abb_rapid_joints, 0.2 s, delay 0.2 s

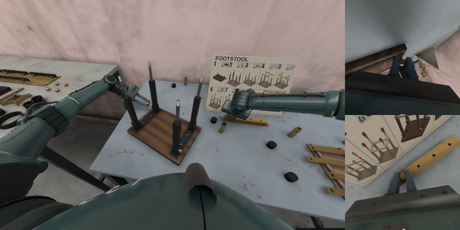R joints 96 34 -121 94 54 -63 100, 586 -221 44, 53 -23 -82, -40 -92 -1, 16. L joints 61 42 -61 52 123 -77 47, 581 245 57, 9 -81 -58, 75 -33 57, 16. Torso joints 275. Base. Head 10 46. Camera 109 14 484, 68 12 -72, 17 -98 0
T_ROB_R: MoveAbsJ [96.4,34.1,-120.6,93.9,54.4,-62.7,99.8], vmax, fine, tool0;
T_ROB_R: g_MoveTo 16.2;
T_ROB_L: MoveAbsJ [60.6,42.0,-60.7,52.0,122.8,-76.5,47.0], vmax, fine, tool0;
T_ROB_L: g_MoveTo 16.1;
Set_torso [275.4];
Set_base [0.0,0.0,0.0];
Set_head [10.1,45.9];

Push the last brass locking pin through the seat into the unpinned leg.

T_ROB_R: MoveAbsJ [100.6,34.8,-120.3,95.7,58.4,-64.3,98.2], vmax, fine, tool0;
T_ROB_R: g_MoveTo 0.1;
T_ROB_L: MoveAbsJ [60.7,42.1,-60.7,52.2,122.8,-76.6,47.2], vmax, fine, tool0;
T_ROB_L: g_MoveTo 0.1;
Set_torso [273.9];
